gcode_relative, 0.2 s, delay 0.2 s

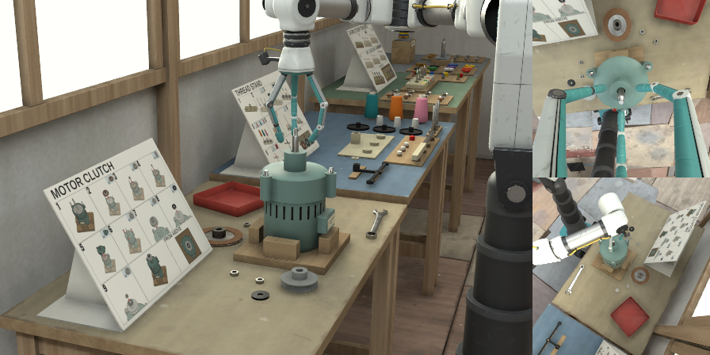R 480 -196 282, -1 0 -100, -66 -75 0, 64, tips 0 -38 199, 33 19 199, -33 19 199. Base. Camera 59 1417 696, 28 -91 -29, -96 -29 1

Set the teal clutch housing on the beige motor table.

G91 G1 X-0.2 Y0.4 Z-16.5 A0.0 B0.0 C0.0 S64.3
